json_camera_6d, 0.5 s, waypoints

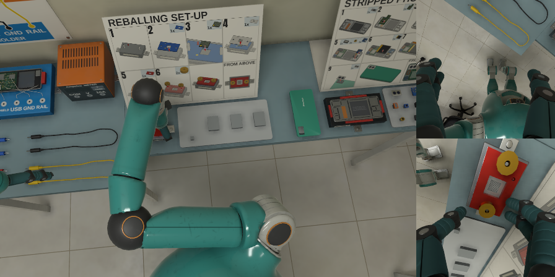R -142 -39 986, -1 28 96, -48 -84 24, 59, tips 0 -39 146, 12 38 146, -12 38 147. L -415 123 706, 0 28 96, 81 -56 16, 126, tips 0 75 145, 12 -74 147, -12 -74 147. Base. Camera 987, 0 -28 -96
{"right": {"position": [-0.142, -0.039, 0.986], "rotation": [-0.876, 0.462, -0.142, -0.483, -0.843, 0.239], "gripper": 0.059, "thumb": [0.000, -0.039, 0.146], "index": [0.012, 0.038, 0.146], "middle": [-0.012, 0.038, 0.147]}, "left": {"position": [-0.415, 0.123, 0.706], "rotation": [-0.583, -0.779, 0.229, 0.812, -0.560, 0.163], "gripper": 0.126, "thumb": [0.000, 0.075, 0.145], "index": [0.012, -0.074, 0.147], "middle": [-0.012, -0.074, 0.147]}, "base": [0.000, 0.000, 0.000]}

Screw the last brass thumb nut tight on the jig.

{"right": {"position": [-0.134, -0.047, 0.923], "rotation": [-0.875, 0.462, -0.142, -0.483, -0.843, 0.238], "gripper": 0.060, "thumb": [0.000, -0.039, 0.146], "index": [0.012, 0.038, 0.146], "middle": [-0.012, 0.038, 0.147]}, "left": {"position": [-0.415, 0.123, 0.706], "rotation": [-0.583, -0.779, 0.229, 0.812, -0.560, 0.163], "gripper": 0.126, "thumb": [0.000, 0.075, 0.145], "index": [0.012, -0.074, 0.147], "middle": [-0.012, -0.074, 0.147]}, "base": [0.000, 0.000, 0.000]}
